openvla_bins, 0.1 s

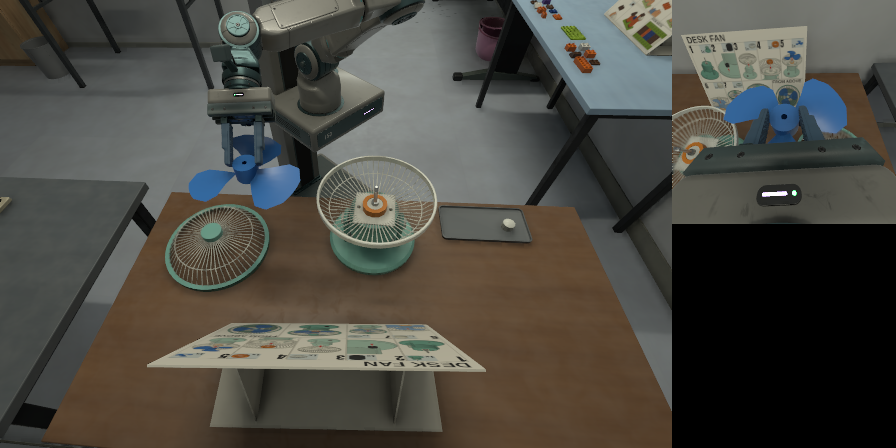R -165 -117 578, 4 100 -8, -100 4 0, 42. Base. Camera 1430, -3 -61 -79

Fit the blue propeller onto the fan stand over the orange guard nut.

144 121 134 128 125 125 74 128 128 128
